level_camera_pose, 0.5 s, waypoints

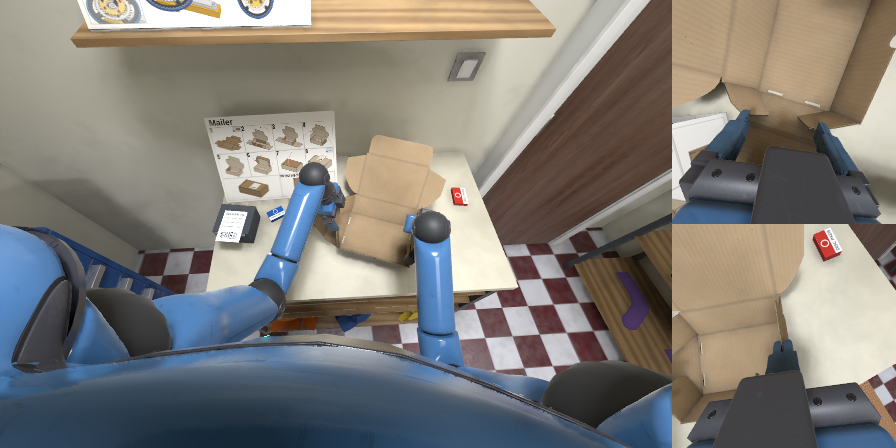R 255 681 383, 20 84 50, 96 -6 -29, 2. L 11 728 455, 27 95 11, -19 17 -97, 92. Base. Head 8 60. Camera 825, 1 87 50, 100 -1 0
R564670346520584550596494471002 L503682364527595511481517403092 B500500500 E500500

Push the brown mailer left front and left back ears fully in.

R564672346519585549596495471000 L508686370525596515494517402093 B500500499
